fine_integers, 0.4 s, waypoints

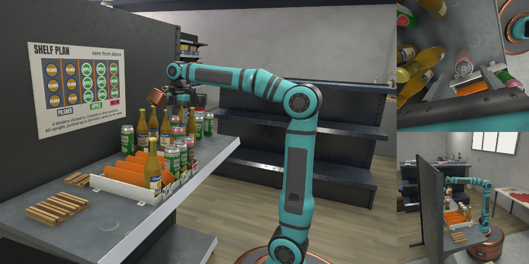R 627 -95 183, 0 0 -100, -98 21 0, 78. Base. Camera 98 1011 460, 34 -90 -26, -93 -36 4
62733,-9485,18281,-19741,24436,-2,7844,0,0,0

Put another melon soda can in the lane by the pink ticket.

62355,-9499,12813,-19406,24726,31,7044,-4,22,1
